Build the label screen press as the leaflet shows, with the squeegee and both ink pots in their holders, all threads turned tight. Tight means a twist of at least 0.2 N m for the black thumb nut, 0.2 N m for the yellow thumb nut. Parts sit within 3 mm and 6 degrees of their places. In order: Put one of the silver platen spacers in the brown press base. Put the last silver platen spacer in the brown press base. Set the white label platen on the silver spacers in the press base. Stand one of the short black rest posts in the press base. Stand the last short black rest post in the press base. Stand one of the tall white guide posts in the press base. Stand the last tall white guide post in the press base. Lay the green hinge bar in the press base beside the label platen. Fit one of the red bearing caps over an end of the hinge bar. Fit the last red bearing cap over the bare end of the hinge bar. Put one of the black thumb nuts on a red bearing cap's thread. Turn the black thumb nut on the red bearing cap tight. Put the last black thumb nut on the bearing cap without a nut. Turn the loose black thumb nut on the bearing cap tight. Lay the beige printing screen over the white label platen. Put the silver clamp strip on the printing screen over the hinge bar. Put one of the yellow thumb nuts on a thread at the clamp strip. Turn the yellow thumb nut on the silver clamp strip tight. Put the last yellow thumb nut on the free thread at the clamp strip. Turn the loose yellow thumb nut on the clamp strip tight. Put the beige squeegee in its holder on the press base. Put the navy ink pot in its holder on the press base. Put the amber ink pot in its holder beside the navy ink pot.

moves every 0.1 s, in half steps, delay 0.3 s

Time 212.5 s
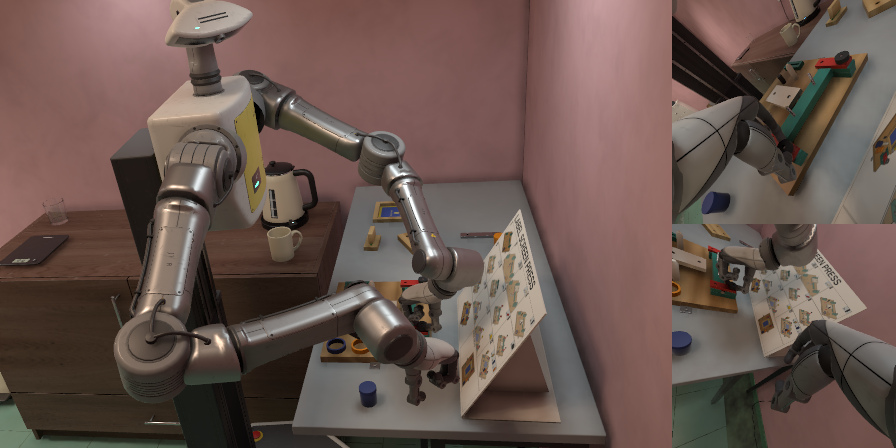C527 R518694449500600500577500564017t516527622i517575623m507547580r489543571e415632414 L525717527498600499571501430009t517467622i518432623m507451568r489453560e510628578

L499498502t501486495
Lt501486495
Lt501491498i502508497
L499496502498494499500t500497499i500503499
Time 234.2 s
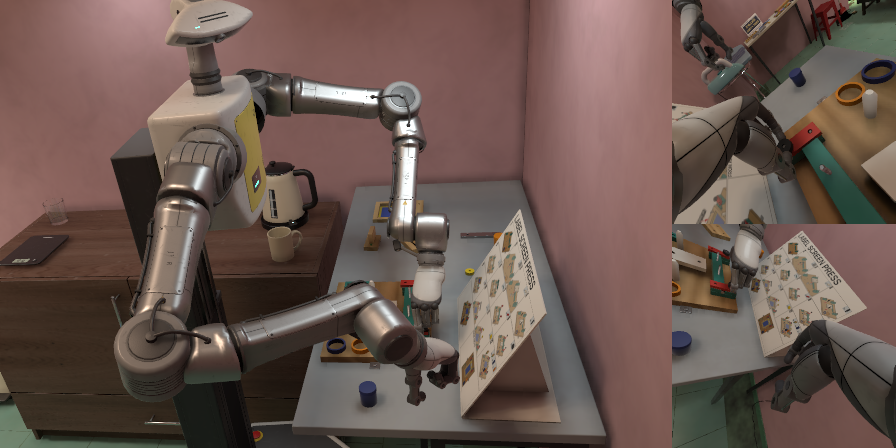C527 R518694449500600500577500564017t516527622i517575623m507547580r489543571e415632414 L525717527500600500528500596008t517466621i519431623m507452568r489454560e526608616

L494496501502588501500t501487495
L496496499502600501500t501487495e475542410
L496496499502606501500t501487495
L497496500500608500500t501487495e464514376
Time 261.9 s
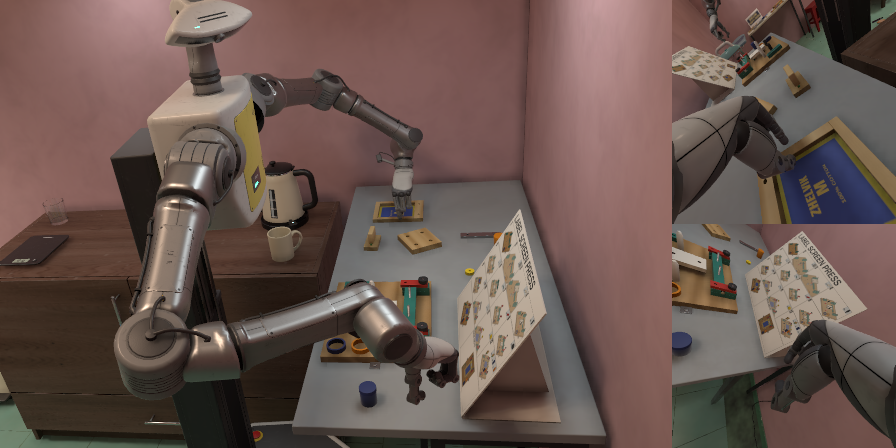C527 R518694449500600499577500564017t516527622i517575623m507547580r489543571e416632414 L529725694500600499516501599009t516467634i517431635m507453579r489456570e475617705

Li500499500
hold
L500500500t500498500i500501500
Lt501495500i500504500
hold
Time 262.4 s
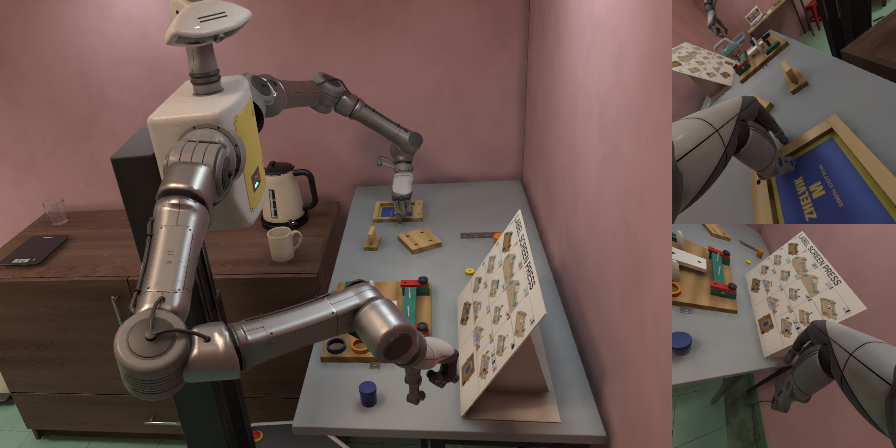C527 R518694449500600499577500564017t516527622i517575623m507547580r489543571e416632414 L529728694500600500515500599013t515470634i517429635m507453580r489456571e476618704

Lt501495500i500504500
Lt501495500i500504500
Lt501494500i500504500
Lt501494500i500501500
Lt501493500
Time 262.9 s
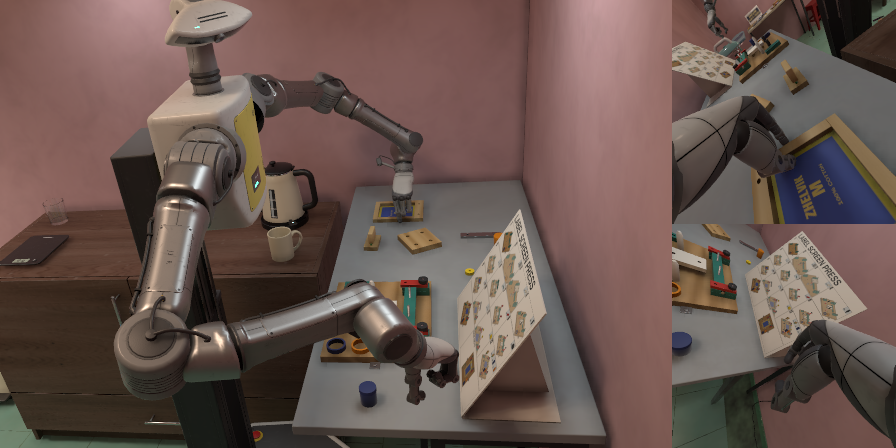C527 R518694449500600499577500564017t516527622i517575623m507547580r489543571e416632414 L529727694500600500515500599008t516467635i517433635m507453580r489456571e476618704

Lt501492497i501508498
Lt502479492i503521493m500500497r500500497
Lt504468485i506532485
Lt504465483i507534483m500500496r500500497
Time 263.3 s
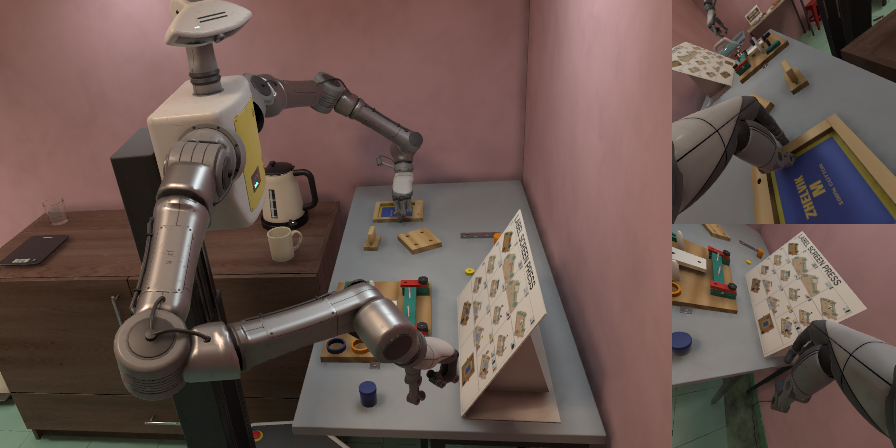C527 R518694449500600499577500564017t516527622i517575623m507547580r489543571e416632414 L529727694500600500515500599004t516464636i517434636m507453580r489456571e476618704

L496498499t504465484m500500497r500500497
L497488500t504466484m500500497r500500497
L498474499t504466484m500500497r500500497
L496448489t504465484m500500497r500499497e492454514
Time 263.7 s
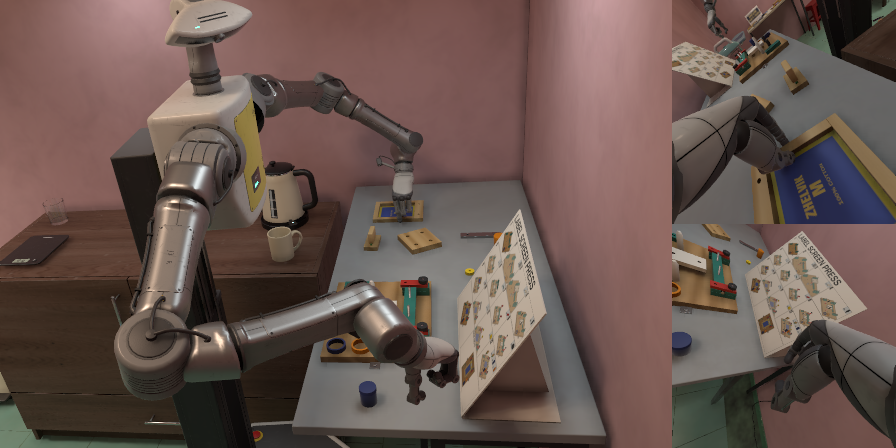C527 R518694449500600499577500564017t516527622i517575623m507547580r489543571e416632414 L529728694500600500515500599001t517461634i517436635m507453577r489456568e476618704

L493430474t504465484m500500497r500499497
L488436442t504465484m500500497r500499497
L481454408t504465484m500500497
L481470390t504465484m500500497r500499498e499466504
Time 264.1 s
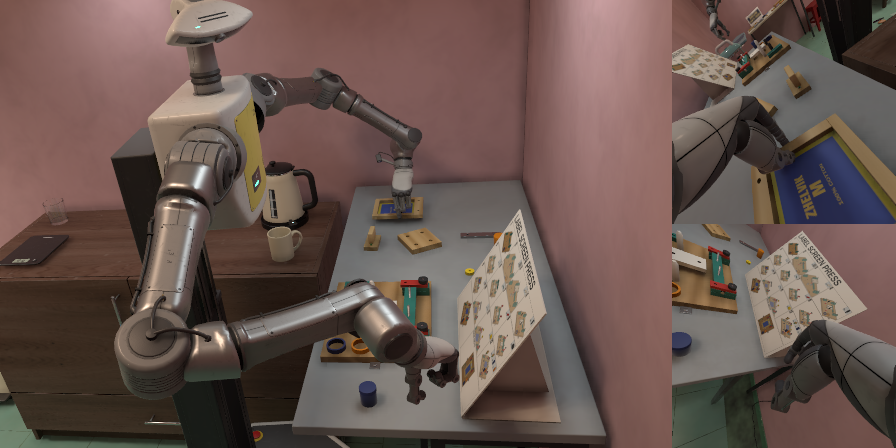C527 R518694450500600499577501564017t516527622i517575623m507547580r489543571e415632414 L529722693500600500515500599001t517462634i517436635m507452573r489456564e474613706

L480482381t504465484m500499497e510478498
L480488378t504466484r500498499e515486494
L478488377t504466484
L478488377t504466484
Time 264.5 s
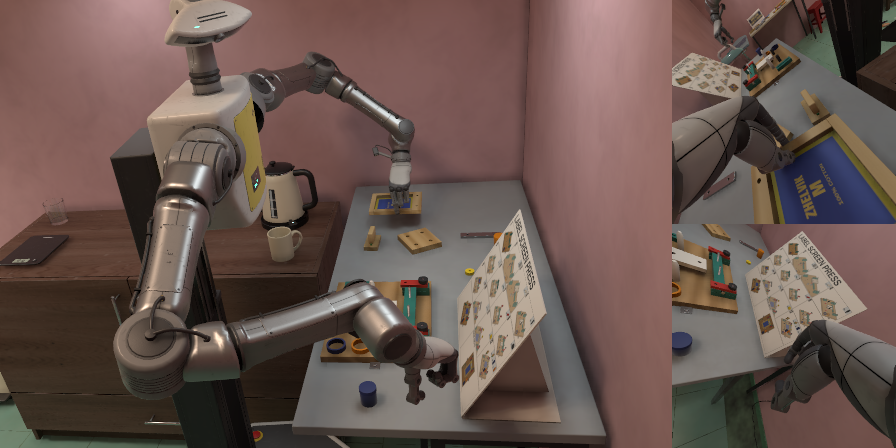C527 R518694449500600499577500564017t516527622i517575623m507547580r489543571e416632414 L526712675500600501515499599001t517462634i517436635m507452570r489455561e471602709

L477486379t504465484
L477488379t504465484e542502477
L478488377t504466484e549506470
L478488380t504466484e553510466
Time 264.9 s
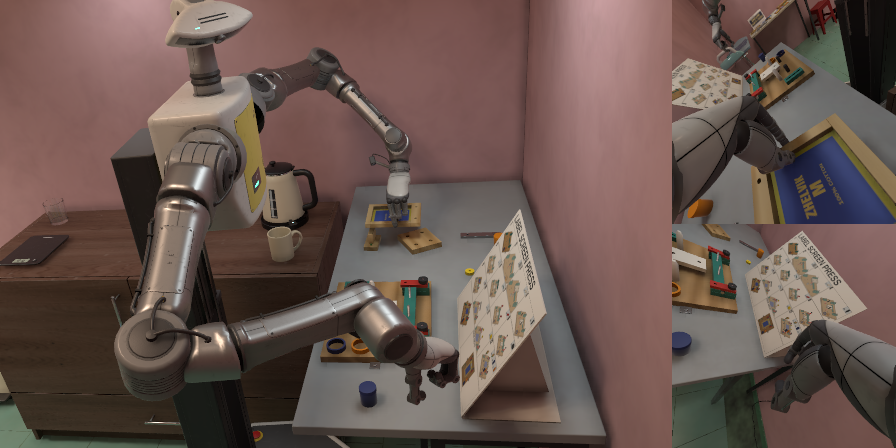C527 R518694449500600499577500564017t516527622i517575623m507547580r489543571e416632414 L522709648500600500515500599002t517462634i517436635m507451568r489453560e475600708

L478488380t504466484
L478488380t504465484
L477488379t504465484
L477488379t504466484
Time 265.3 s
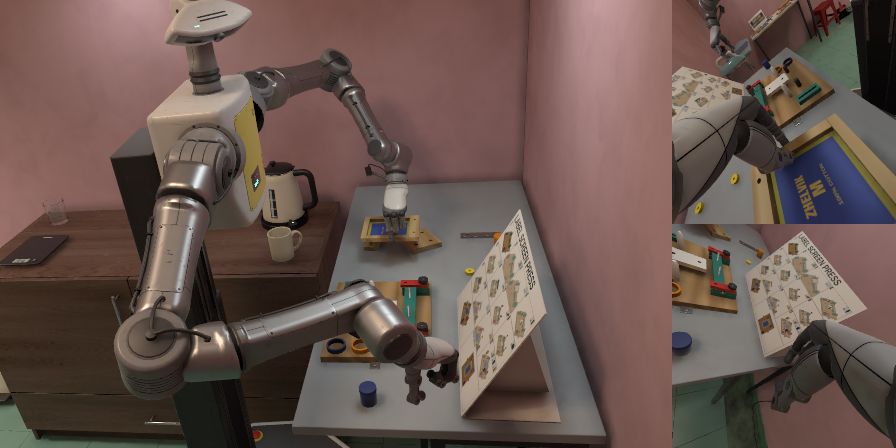C527 R518694449500600499577500564017t516527622i517575623m507547580r489543571e416632414 L517707622499600500515500599002t517462634i517436635m507451568r489453560e485601701

L477488382t504466484
L480490381t504466484
L480490381500500497500t504466484
L478490380t504466484
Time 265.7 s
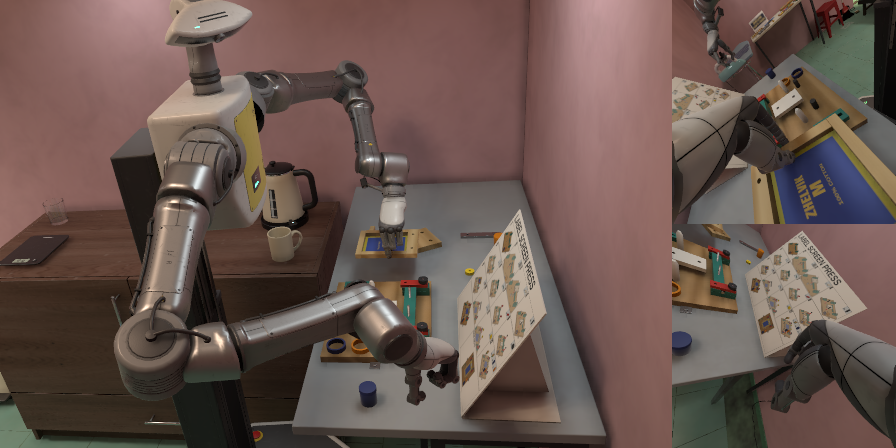C527 R518694449500600499577500564017t516527622i517575623m507547580r489543571e415632414 L512704595499600500515500599001t517462634i517436635m507451568r489453560e496611692

L480488381t504466484
L479488383t504466484
L479492388t504466484
L483508409t504466484
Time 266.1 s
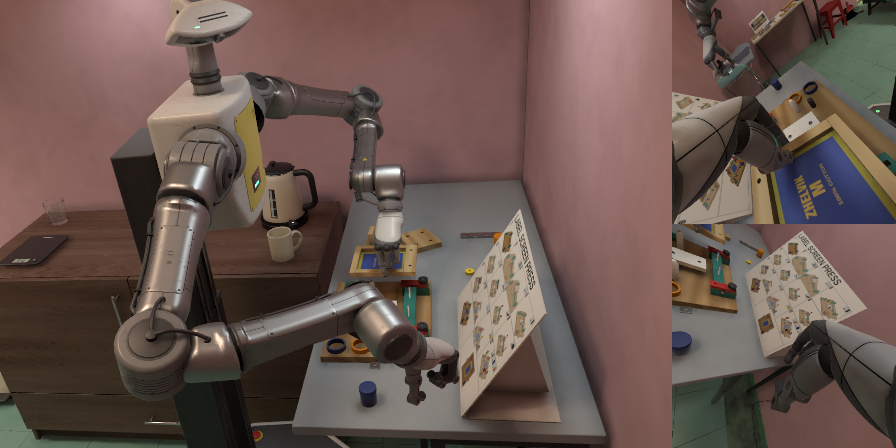C527 R518694449500600499577500564017t516527622i517575623m507547580r489543571e416632414 L508702568500600500516500599001t517462634i517436635m507451568r489453560e505626676

L488526439t504466484
L493528471t504466484
L497520495t504466484
L499510504t504466484
